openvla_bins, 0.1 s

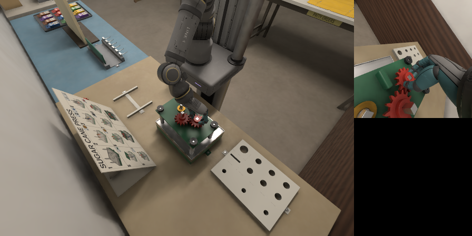R 79 4 626, 3 56 83, 86 40 -30, 21, tips 13 21 104, 18 55 106, 4 53 105. Base. Camera 718, -1 -55 -83

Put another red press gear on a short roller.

128 128 127 128 128 128 48 127 121 130 129 133 130 128 129 129 128 128 128
